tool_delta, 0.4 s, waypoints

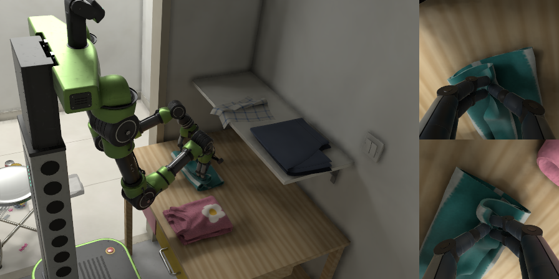R 105 1307 1565, -3 100 -2, -45 -3 -89, 0, tips 0 -7 142, 12 9 144, -12 7 144. L 25 1308 1736, -3 100 -2, 100 3 1, 0, tips 0 7 142, 12 -7 144, -12 -8 145. Base. Camera 2104, 6 58 81, 99 -10 0

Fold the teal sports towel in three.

R498504513506504502500t500515492i500486494m500488494 L500499513494504500500t500484492i500513494m500515493 B500500500
